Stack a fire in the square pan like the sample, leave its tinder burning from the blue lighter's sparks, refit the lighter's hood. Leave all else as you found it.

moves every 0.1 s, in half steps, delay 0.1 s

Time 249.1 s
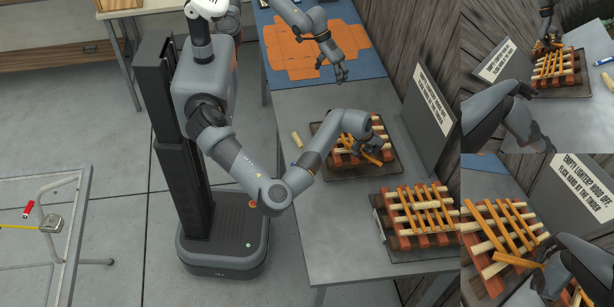C551 R589788482481598492590521537000t517534607i525556609m506544564r487542557e509746411 L572775571499600500432499573096t517513622i529394623m506393624r487460566e488699639

R549456587489558509500
R551458587489558509500
R550468585489556509500
R540504572490548507500
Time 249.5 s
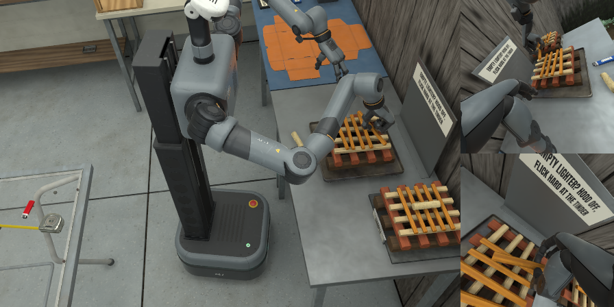C551 R601778503469595494595531489000t517534607i525556609m506545564r487542557e531739442 L572775571499600500432499573096t517513622i529394623m506393624r487460566e488699639

R530542555493536503500
R518558529496520502500
R506554508500508500500
R501536497
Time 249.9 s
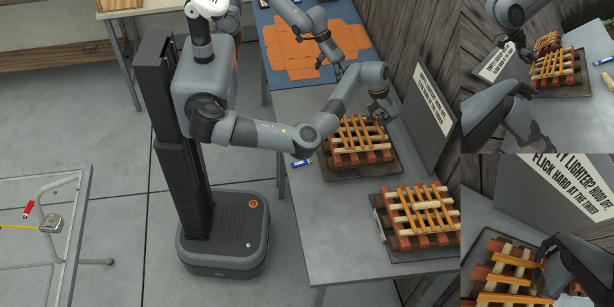C551 R605786511466594496590532472000t517534607i525556609m506545564r487542557e533739455 L572775571499600500432499573096t517513622i529394623m506393624r487460566e488699639

hold
hold
hold
hold
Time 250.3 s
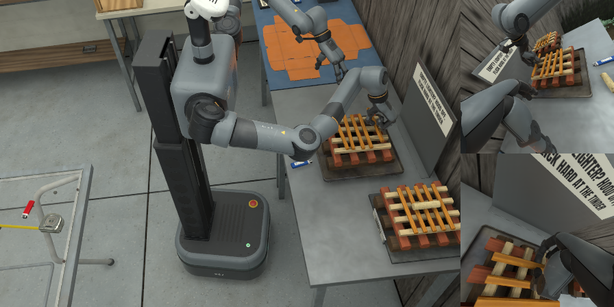C551 R605789511466594497590532472000t517534607i525556609m506545564r487542557e533741456 L572775571499600500432500573096t517513622i529394623m506393624r487460566e488699639

hold
hold
hold
hold
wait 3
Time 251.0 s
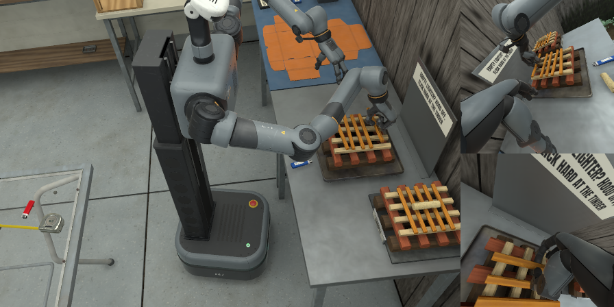C551 R605789511466594497590532472000t517534607i525556609m506545564r487542557e533741456 L572775571499600500432499573096t517513622i529394623m506393624r487460566e488699639

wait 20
R499508494499502503500e501494497
R500514487501502506500
R501516488t501505499i500494496r500501499
R502514495
